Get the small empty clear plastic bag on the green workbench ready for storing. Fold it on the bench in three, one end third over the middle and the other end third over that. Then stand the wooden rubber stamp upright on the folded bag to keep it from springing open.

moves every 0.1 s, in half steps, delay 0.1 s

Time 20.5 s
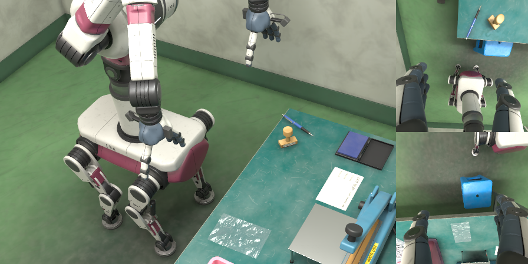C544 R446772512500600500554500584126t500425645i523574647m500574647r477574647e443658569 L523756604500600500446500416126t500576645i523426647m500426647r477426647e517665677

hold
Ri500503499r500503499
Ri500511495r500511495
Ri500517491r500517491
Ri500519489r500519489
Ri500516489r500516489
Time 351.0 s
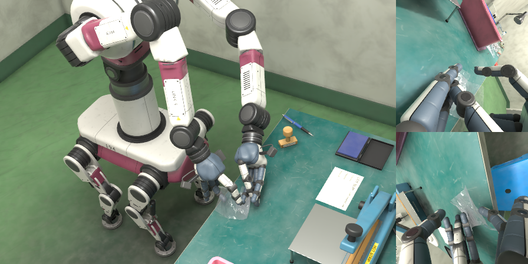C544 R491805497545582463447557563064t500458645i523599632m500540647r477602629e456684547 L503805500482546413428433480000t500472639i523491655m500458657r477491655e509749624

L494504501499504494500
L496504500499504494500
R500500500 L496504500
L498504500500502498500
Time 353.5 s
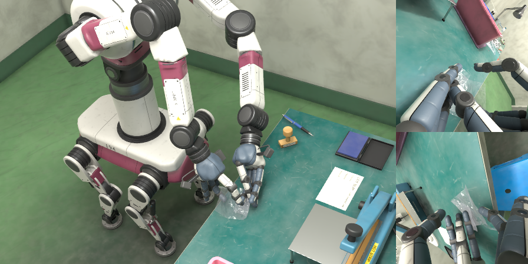C544 R491805497545582463447557563064t500458645i523599632m500540647r477602629e456684547 L501806500481546413424438484000t500474640i523491655m500461658r477491655e509750624

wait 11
R502500500
hold
R504498498
R504496496
R506496497
R506496499
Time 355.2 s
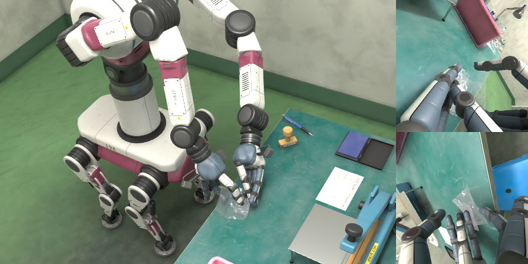C544 R491804497545582463447557563067t500458645i523599632m500542647r477602629e456683547 L501806500481546413424438484000t500474640i523491655m500461658r477491655e509750624

R508496499
R508496499m500495500
hold
R508498499m500492500
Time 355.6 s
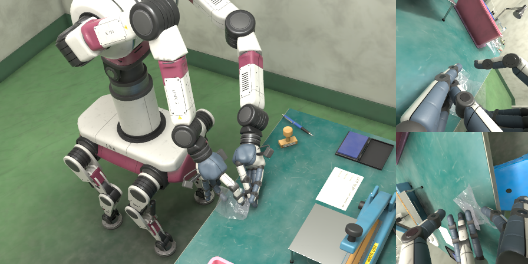C544 R492804496544582463447557563070t500458645i523599632m500546647r477602629e455683547 L501806500482546413424438484000t500474640i523491655m500460658r477491655e509750624

Rm500491499
Rm500490499
Rm500489499
Rm500488499
Rm500487499
R504498500m500486499
R502500500m500485499
R498502500m500485499
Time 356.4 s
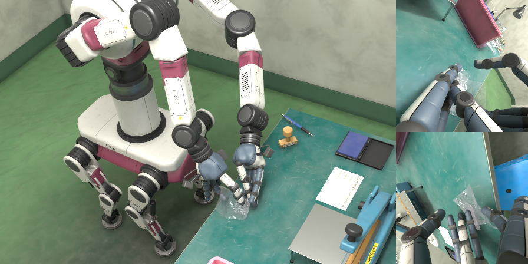C544 R492804496544582463446557563069t500458645i523599632m500545646r477602629e455683547 L501806500481546413424438484000t500474640i523491655m500460658r477491655e509750624

R494502501m500485499
R492504501m500486499
R492504501
R494504501m500491500
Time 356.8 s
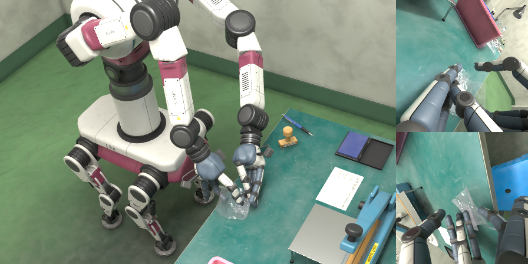C544 R491804497545582463447557563061t500458645i523599632m500537646r477602629e456683547 L501806500481546413424437484000t500474640i523491655m500461658r477491655e509750624

R496502500m500495500
R496502500m500498500
Rm500500501
R500502500m500502500
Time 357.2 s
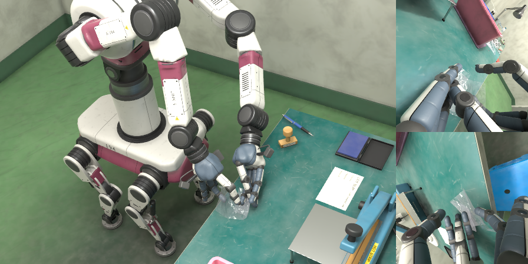C544 R490805497545581463447557563056t500458645i523599632m500532646r477602629e456683547 L501806500481546413424437484000t500474640i523491655m500461658r477491655e509750624

Rm500507500
Rm500508500
hold
hold
